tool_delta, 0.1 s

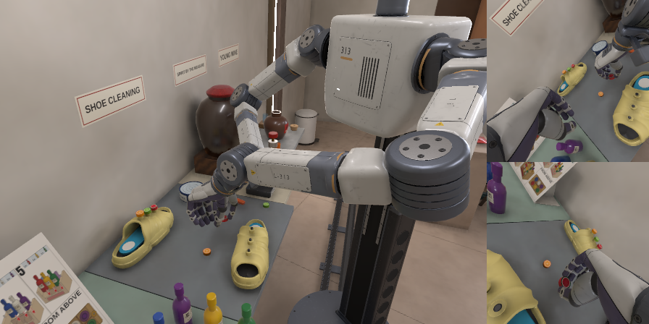R -72 630 844, 0 100 -1, -99 0 -16, 18, tips 16 28 124, 21 62 126, 4 61 126, -13 55 122, -27 57 109. L -80 482 633, 0 100 0, 77 0 -64, 8, tips 15 -35 125, 21 -59 126, 4 -58 125, -13 -59 122, -27 -61 109. Base. Camera 1522, -1 45 89, 100 1 0

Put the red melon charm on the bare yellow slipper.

R550482461500500493485t501513496i500493498m500494498r500500500l500500500 L500500500500500500501t500500499i500500500m500500501r500500500l500500500 B500500500
